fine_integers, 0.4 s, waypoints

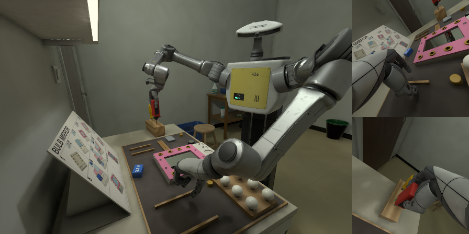R 482 -430 201, 3 -1 -100, -21 -98 1, 36, tips 14 25 134, 26 76 135, 7 77 135, -12 75 131. L 714 118 49, 7 -25 -97, -27 93 -26, 27, tips 14 -21 134, 16 -81 135, 7 -47 80, -11 -43 71. Base. Camera 1000 444 426, -59 -75 -29, -77 63 -5
48159,-42955,20145,31141,-3320,429,3560,1439,2494,13370,2593,7607,13535,710,7741,13520,-1185,7469,13144,71425,11812,4873,-4318,30506,-3994,2729,1364,-2052,13408,1608,-8128,13538,689,-4673,8049,-1070,-4338,7141,0,0,0

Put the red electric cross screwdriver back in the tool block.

48060,-42990,18937,31161,-3319,444,3308,1439,2392,13371,2591,7664,13586,715,7744,13521,-1185,7570,13145,71410,11833,4890,-4317,30502,-4019,2712,1338,-2070,13438,1645,-8175,13518,606,-4681,8036,-1070,-4339,7221,0,3,-2
